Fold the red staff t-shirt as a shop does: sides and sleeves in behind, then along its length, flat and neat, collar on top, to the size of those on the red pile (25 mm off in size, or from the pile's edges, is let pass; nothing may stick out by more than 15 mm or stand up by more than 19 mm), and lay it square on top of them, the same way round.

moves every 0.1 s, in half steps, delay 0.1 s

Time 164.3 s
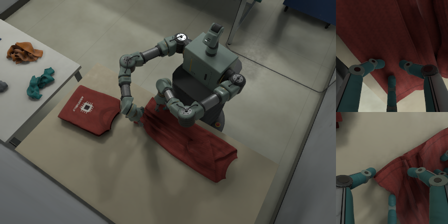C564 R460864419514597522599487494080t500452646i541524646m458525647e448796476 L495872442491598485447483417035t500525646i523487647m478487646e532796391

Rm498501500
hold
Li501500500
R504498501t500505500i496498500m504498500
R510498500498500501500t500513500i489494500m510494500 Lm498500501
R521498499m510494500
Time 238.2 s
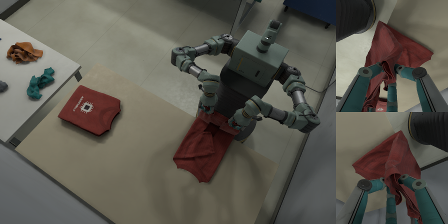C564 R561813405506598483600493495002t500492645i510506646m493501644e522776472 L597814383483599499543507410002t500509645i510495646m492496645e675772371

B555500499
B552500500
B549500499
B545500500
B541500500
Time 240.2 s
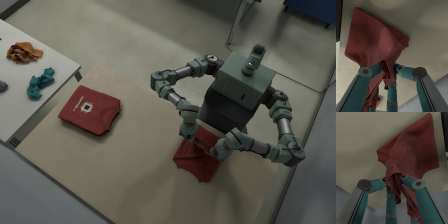C564 R535813367506598483600493494002t500492645i510506646m493501644e496776434 L571814344483598499543507410002t500509645i510495646m492496645e648772333

hold
hold
hold
R501498502 L501498502
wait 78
R504488507 L504488507
R507480512 L507480512
R512472517498500501500 L510472517498500501500
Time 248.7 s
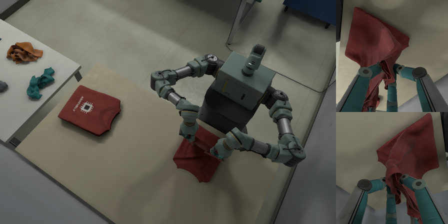C564 R535813367506598483600493494002t500492645i510506646m493501644e496776434 L571813344483598499543507410002t500509645i510495646m492496645e648772333

R514470518 L514468520
R514466520497500503500 L514466520497500503500
R515466522498500501500 L515466522498500501500
R517464525498500501500 L515466524498500501500
R517464525498500501500 L516464527496500501500
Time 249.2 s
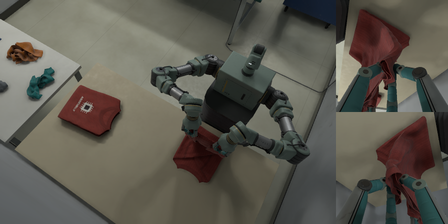C564 R538806371505598481600494495002t500492645i510506646m493501644e496770436 L574806348481598497542506410002t500509645i510495646m492496645e651767334

R518464527497500503500 L518462529
R520464528497500503500 L520462529497500503500
R522464530 L522464530497500503500
R522464530498500501500 L522464530497500503500
R522466530496500501500 L521466532
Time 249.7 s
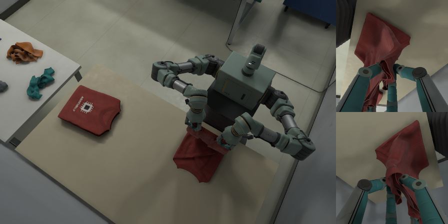C564 R542799377503598479600496495002t500492645i510506646m493501644e497763440 L578799354480598495542504410002t500509645i510495646m492496645e654760337

R523466532495500503500 L521466534498500501500
R523468534 L523468534496500501500
R523468534497498503500 L523468534495500503500
R523470534498500501500 L524470535
R524472535496500501500 L523472534497500503500
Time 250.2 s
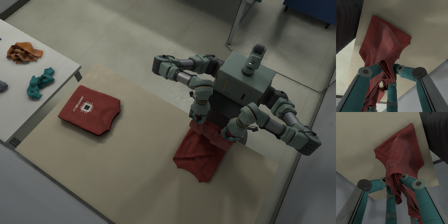C564 R547791384501597476600498495002t500492645i510506646m493501644e499755445 L583791362478597492543502410002t500509645i510495646m492496645e658752341

R524474535496500501500 L523472534
R524474535 L522474536496500501500
R523476534497500503500 L524476537496500501500
R523476534497500503500 L524478537
R523480534 L523478534497500503500
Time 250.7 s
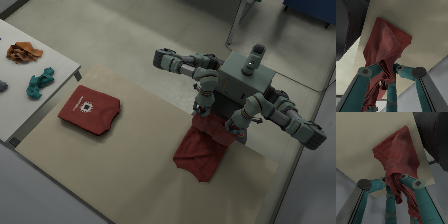C564 R552787391499596474600499495002t500492645i510506646m493501644e501751449 L587787369477597489543500410002t500509645i510495646m492496645e661747344

R523480534498500501500e505486512 L523480532
R521484532498500501500 L522482530497500503500
R520484529 L520484529
R518486527498500501500 L518486527498500501500
R517488525 L517488525
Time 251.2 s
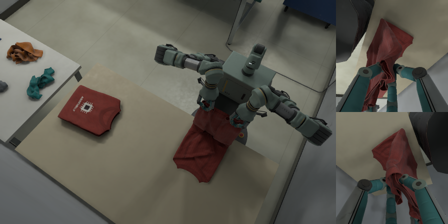C564 R556783398498596472600501495002t500492645i510506646m493501644e502746453 L591783375475596487543499410002t500509645i510495646m492496645e665743348

R512490517 L512492517
R506494510
hold
hold
hold
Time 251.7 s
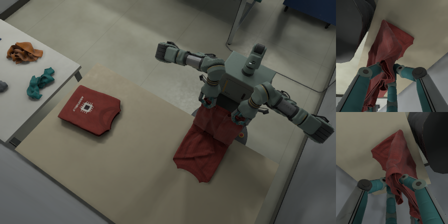C564 R558782400498596471600501495002t500492645i510506646m493501644e503744455 L593782378474596487543499410002t500509645i510495646m492496645e666741349

hold
hold
hold
R501498502
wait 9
R506500510498500501500 L506498510498500501500
R510502517 L510500517
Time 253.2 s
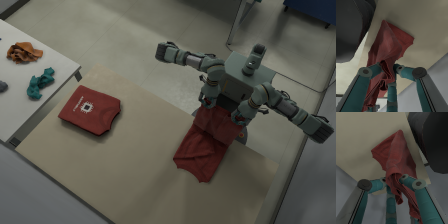C564 R558782400498596471600501495002t500492645i510506646m493501644e503744455 L593782378474596487543499410002t500509645i510495646m492496645e666741349

R515502524497500503500 L515502524
R514502526 L516504527498500501500
R516506527498500501500 L516506527
R516508527498500501500 L516508527496500501500
R516510527 L516510527498500501500
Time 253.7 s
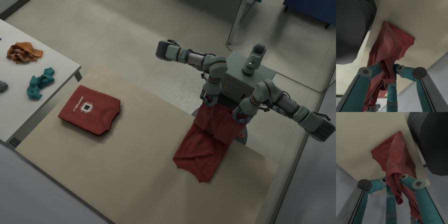C564 R561784405496595469600502495002t500492645i510506646m493501644e504743457 L596783382473595485543498410002t500509645i510495646m492496645e668739351

R516510527497500503500 L516510527497500503500
R515512524496500501500 L517512525497500503500
R515512522 L515512522
R512514519 L512514519
R510516517502500500500 L510516517502500499500
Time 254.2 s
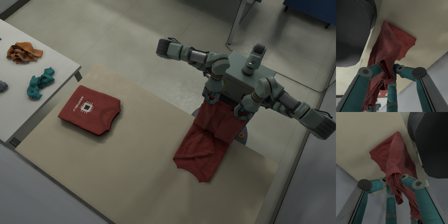C564 R563786409495594467600504495002t500492645i510506646m493501644e504742459 L599786387472594483543496410002t500509645i510495646m492496645e669738353

R509518514504500499500 L508518516503500497500
R511518515507500498500 L509518514505500495500
R509520514507500496500 L509520514507500496500
R509522514507500496500 L509520513507500496500
R507522512505500495500 L507522512507500496500
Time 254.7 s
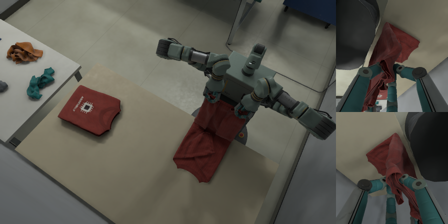C564 R566791413496596471600502495002t500492645i510506646m493501644e504742457 L601791391474596486543498410002t500509645i510495646m492496645e668739352

R508522510505500495500 L506522510
R506522510505500495500 L506524510505500495500
R504524507505500495500 L506524508505500497500e486520482
R502522507505500497500 L504522507505500495500e486520482
R503522505505500497500 L503520505505500497500e488520483
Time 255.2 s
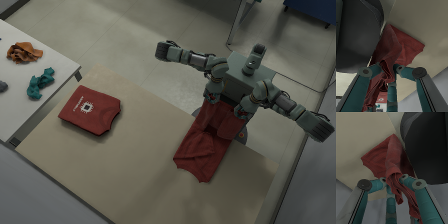C564 R567796415500597474600499495002t500492645i510506646m493501644e503745456 L602796392477597490543501410002t500509645i510495646m492496645e666740350

R503520503505500497500 L503520503505500497500e491514487
R503518503 L503518503
R501510502502500499500 L501512502502500499500
L501504502
hold
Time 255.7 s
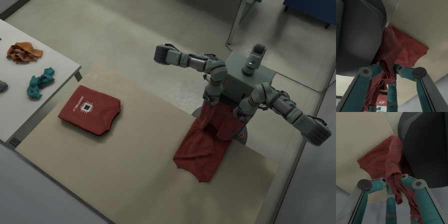C564 R567801415501597477600497495002t500492645i510506646m493501644e501747453 L603801393479597493543503410002t500509645i510495646m492496645e664743347

hold
hold
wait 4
R496502493 L495502495
R491506486502500499500 L491506486502500499500
R485512478 L485510476
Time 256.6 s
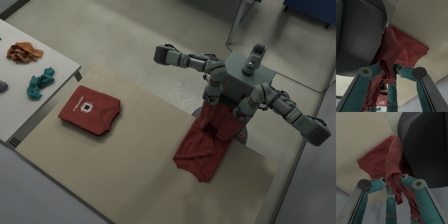C564 R566802414502598478600497495002t500492645i510506646m493501644e501748453 L602802392479598493543503410002t500509645i510495646m492496645e663744346

R484512473502500499500 L482512473505500497500
R482514471502500499500 L482514473
R482514471505500497500 L482516473503500497500
R480516471505500497500e484540480 L482516471502500499500
R480518471505500497500 L481518469505500497500
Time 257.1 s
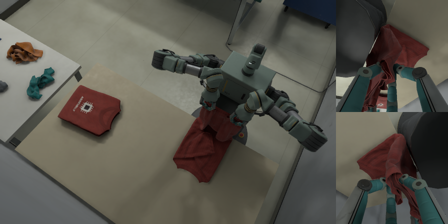C564 R563805408504598481600495495002t500492645i510506646m493501644e498753450 L598805386481598496543505410002t500509645i510495646m492496645e662749343

R479520468503500497500 L479520468
R479520468503500497500 L477520466505500497500
R477522468505500497500 L479522468505500497500
R479522468505500497500 L477522468505500497500
R479524466505500497500 L479524468505500497500
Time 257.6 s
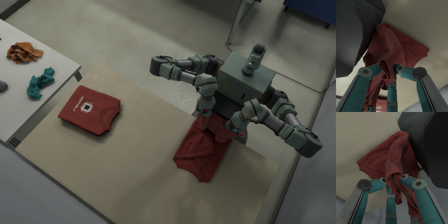C564 R558810401506599485600493495002t500492645i510506646m493501644e495761446 L593810378483599500543507410002t500509645i510495646m492496645e660756339

R479524466505500497500 L477524466505500497500
R477526468505500497500 L479526466505500497500
R477526468505500497500 L479526468505500497500
R479526468505500495500 L479528468505500495500
R479528468507500496500 L478528470507500496500
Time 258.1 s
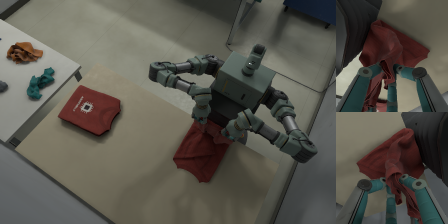C564 R552817392510599489599490494002t500492645i510506646m493501644e493770442 L588817370486599505543510410002t500509645i510495646m492496645e657765334

R478530470507500496500 L479528468507500496500
R478530470507500496500 L478528470507500496500
R480528471505500495500 L480528471505500495500
R482528471505500495500 L480530472505500497500
R482528473505502497500 L482530473505500497500
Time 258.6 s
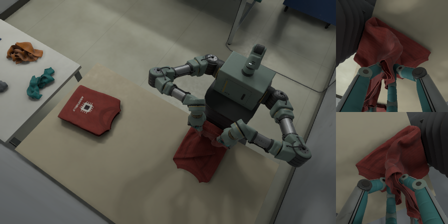C564 R548823386513599494599487494002t500492645i510506646m493501644e493776439 L583823364490599510543513411002t500509645i510495646m492496645e654771332

R481530475505500497500 L482530473505500497500
R483528475505500497500 L483528475505500495500
R483528475505500495500 L485528478505500495500
R485526478505500497500 L485526478505500497500
R486526480505500497500 L486526480505500497500
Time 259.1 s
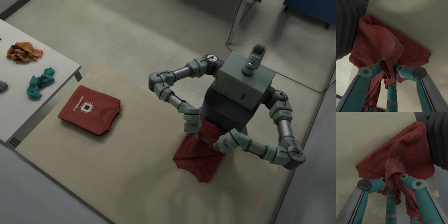C564 R544831379517599499598483493002t500492645i510506646m493501644e493784435 L579831357494599515544516412002t500509645i510495646m493496645e650779330

R488524483505500497500e504532483 L486524480505500497500
R488524483505500497500 L488524483505500497500
R489522485505500497500 L489522485505500497500
R491520487 L491518487
R496512493 L496512493
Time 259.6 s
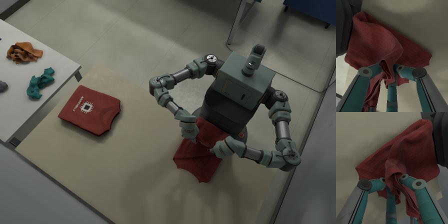C564 R541836375519598503598482492002t500492645i510506646m493501644e493788433 L576836353496598518544518412002t500509645i510495646m493496645e648783330

L499504498500500500500
R500498502500500500500
hold
hold
hold
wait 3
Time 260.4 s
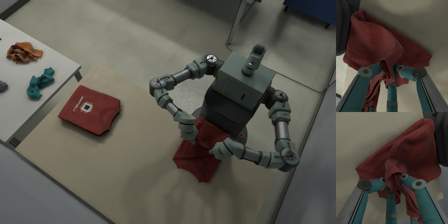C564 R540837375519598504598482492002t500492645i510506646m493501644e493790432 L576837353496598519544519412002t500509645i510495646m493496645e647784329

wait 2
R499502496502500499500 L497502495502500499500
R494508490503500497500 L494508490505500497500
R491514486505500495500 L491514486505500497500
R490516483505500495500 L490516483505500497500
R490518483505500497500 L490518483505500497500
R490520483505500497500 L490518483507500496500
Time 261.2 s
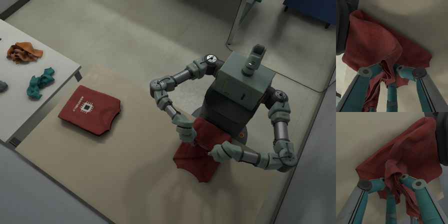C564 R539839372521598506597479492002t500492645i510506646m493501644e494792431 L574839350498598521544520413002t500509645i510495646m493496645e646786329

R488520483507500496500 L488522481507500496500
R486522480507502496500 L486522480507500496500
R487524478507502496500 L486524480505500495500
R487526478507500496500 L486526480507498496500
R486526480507500496500 L488528481507500496500
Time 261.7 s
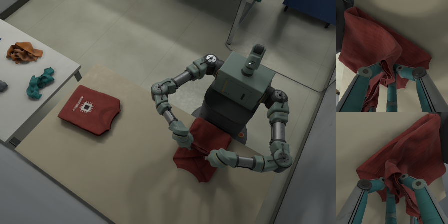C564 R536845367525596512597476490002t500492645i510506646m493501644e497796426 L571845345502596527545524414002t500509645i510495646m493496645e640791330

R486528480507500496500 L486528480507500496500
R486530480507500496500 L488528481508500494500
R486530480508500494500 L486528480508500494500
R488528483507500496500 L488530481507500496500
R488530483505500495500 L488530481505500497500
